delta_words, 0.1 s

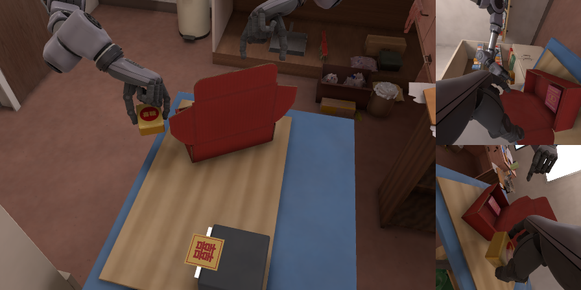R -152 559 577, 13 84 -53, 99 -7 13, 35, tips 15 11 124, 23 76 125, 5 45 63, -12 43 55, -28 40 51. L 106 482 708, -4 67 -74, 99 11 4, 51, tips 15 -2 125, 25 -92 126, 5 -44 74, -11 -40 66, -27 -38 60. Base. Camera 1515, 0 75 66, 100 0 0

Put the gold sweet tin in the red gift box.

R right 48 down 5 away 23 tipaway 1 ccw 3 tipright 1 close 15t502515499i499485497m500500500r500500500l500500500 L right 0 tipaway 0t500500499i501500500m500500499r500500499l500500500 B500500500
